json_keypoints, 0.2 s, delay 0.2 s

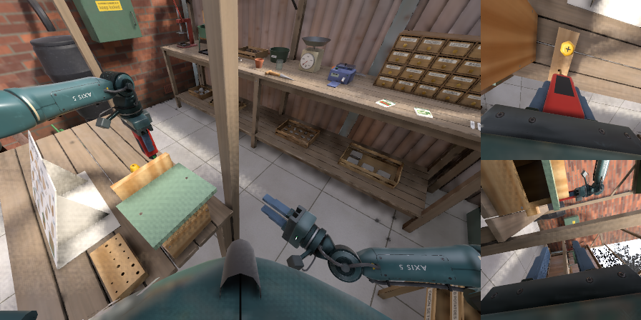R 371 -74 208, 69 73 -1, 0 1 100, 45. L 588 331 246, -1 0 -100, 65 76 0, 42. Base. Head 0 44. Camera 112 0 632, 72 0 -70, 0 -100 0
{"right": {"points": [288.8, -160.9, 209.0, 371.4, -74.2, 175.9, 371.1, -73.4, 240.6]}, "left": {"points": [588.9, 331.0, 366.5, 608.1, 354.9, 246.4, 568.0, 307.9, 246.5]}, "base": [0.0, 0.0, 0.000], "head": [0.000, 0.768]}

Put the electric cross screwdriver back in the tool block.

{"right": {"points": [288.6, -161.1, 209.0, 371.3, -74.4, 176.0, 371.0, -73.6, 240.7]}, "left": {"points": [593.5, 323.6, 354.0, 609.5, 343.8, 233.9, 575.8, 304.3, 234.1]}, "base": [-0.2, 0.0, 0.000]}
